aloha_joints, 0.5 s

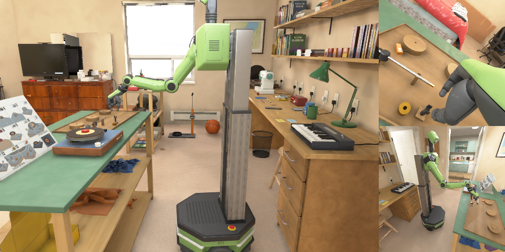R joints 31 8 72 -67 11, 653 -243 106, -1 0 -100, 97 -23 -1, 15, tips 15 26 125, 15 67 125, 6 43 74, -10 40 66. Torso joints 799. Base. Camera 286 1522 475, -7 -96 -27, -100 8 0
[0.535, 0.140, 1.257, -1.166, 0.197, 0.15, 0.015, 0.026, 0.125, 0.015, 0.067, 0.125, 0.006, 0.043, 0.074, -0.010, 0.040, 0.066, 0.799, 0.000, 0.000, 0.000]

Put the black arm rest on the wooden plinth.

[0.533, 0.139, 1.250, -1.153, 0.195, 0.15, 0.015, 0.025, 0.125, 0.015, 0.068, 0.125, 0.006, 0.043, 0.075, -0.010, 0.040, 0.067, 0.799, 0.000, 0.000, 0.000]
